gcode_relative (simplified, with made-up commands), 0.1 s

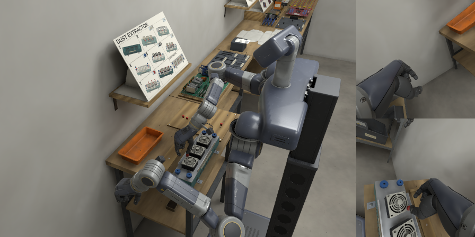R 375 100 104, 0 0 -100, 70 71 0, 12, tips 13 28 124, 15 66 125, 6 43 71, -10 41 64, -22 40 58. L 417 464 154, 0 0 -100, -100 1 0, 11, tips 15 -29 125, 15 -65 126, 7 -44 74, -10 -40 66, -21 -39 60. Base. Camera -69 1030 1064, 36 -72 -59, -90 -45 -1

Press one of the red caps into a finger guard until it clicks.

T1 G91 G1 X0.6 Y0.4 Z3.2 A0.0 B0.0 C0.0 S11.7
T1 M100 (thumb) 1.1 0.8 0.2
T1 M100 (ring) 0.0 0.1 1.2
T2 G91 G1 X0.4 Y0.1 Z-0.3 A0.0 B0.0 C0.0 S10.2
